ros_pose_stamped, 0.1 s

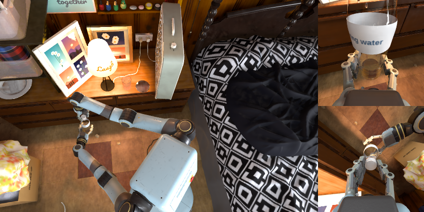R 723 -33 634, -1 12 -99, 0 99 12, 30. L 731 -25 464, 48 -78 -40, -87 -49 -9, 57. Camera 124 183 1942, 16 -41 -90, -83 -55 10
right_pose: {position: {x: 0.7230, y: -0.0328, z: 0.6340}, orientation: {x: -0.001, y: -0.998, z: -0.058, w: 0.004}}
right_gripper: {position: 0.0300}
left_pose: {position: {x: 0.7309, y: -0.0254, z: 0.4644}, orientation: {x: 0.710, y: -0.443, z: 0.491, w: 0.242}}
left_gripper: {position: 0.0573}

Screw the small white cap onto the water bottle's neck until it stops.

right_pose: {position: {x: 0.7234, y: -0.0328, z: 0.6332}, orientation: {x: -0.001, y: -0.998, z: -0.058, w: 0.004}}
right_gripper: {position: 0.0201}
left_pose: {position: {x: 0.7309, y: -0.0251, z: 0.4649}, orientation: {x: 0.710, y: -0.443, z: 0.491, w: 0.242}}
left_gripper: {position: 0.0528}
